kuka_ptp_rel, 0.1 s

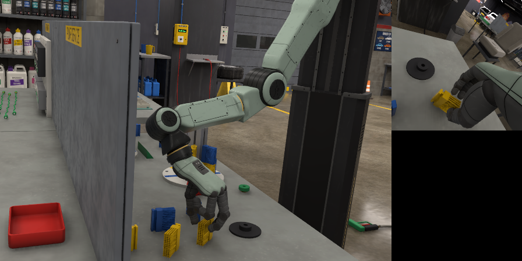R joints 22 28 54 33 -99 -117, 561 -89 61, 0 0 -100, -9 100 0, 32, tips 20 31 148, 30 81 150, 8 82 150, -14 48 79. Torso joints 785. Base. Camera 1390 374 510, -83 -51 -23, -54 84 7

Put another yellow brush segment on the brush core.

PTP_REL {A1 0.02, A2 0.24, A3 -0.98, A4 -0.06, A5 0.61, A6 -0.41}
GRIP(15.7)
SET_thumb({thumb_x 0.0, thumb_y 3.4, thumb_z 0.0})
SET_index({index_x 0.0, index_y -3.7, index_z 0.0})
SET_middle({middle_x 0.0, middle_y -3.3, middle_z 0.0})
